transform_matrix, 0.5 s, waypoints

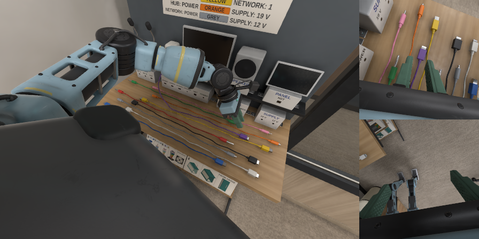R 433 -276 308, 0 0 -100, 0 -100 0, 110. L 593 134 73, 18 -55 -82, -94 -33 1, 24. Base. Head 44 50. Camera 174 54 512, 46 45 -77, 70 -71 0
right matrix: 1.000 0.000 0.001 0.433 0.000 -1.000 0.000 -0.276 0.001 0.000 -1.000 0.308; gripper: 0.110
left matrix: 0.275 -0.944 0.182 0.593 -0.769 -0.330 -0.548 0.134 0.577 0.011 -0.817 0.073; gripper: 0.024
base: 0.000 0.000 0.000
head: 0.774 0.873

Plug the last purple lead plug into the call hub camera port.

right matrix: 1.000 0.000 0.000 0.433 0.000 -1.000 0.000 -0.276 0.000 0.000 -1.000 0.306
left matrix: 0.191 -0.974 0.120 0.595 -0.790 -0.225 -0.571 0.102 0.583 0.014 -0.812 0.050
head: 0.772 0.873
